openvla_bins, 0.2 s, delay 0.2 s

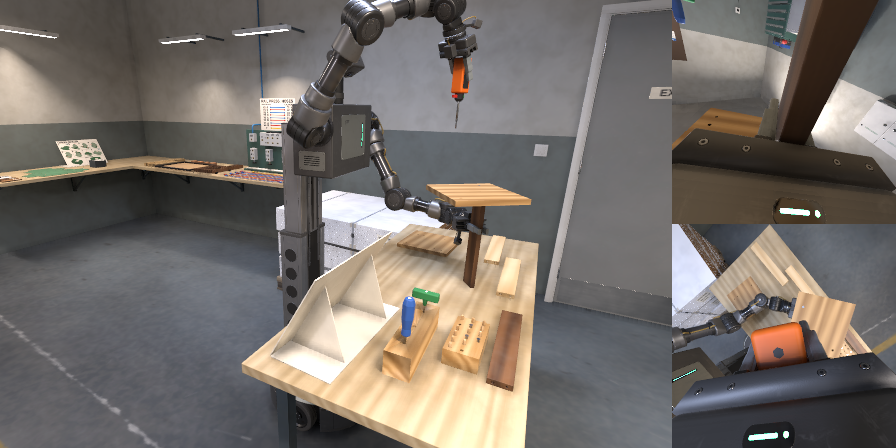R 413 -479 1205, 35 79 50, 55 26 -79, 42. L 510 24 1291, 13 27 -95, 99 -2 13, 17. Base. Camera 636, 1 -95 -30

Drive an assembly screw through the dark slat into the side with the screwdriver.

128 128 128 128 128 128 74 127 118 124 129 128 127 1 128 128 128
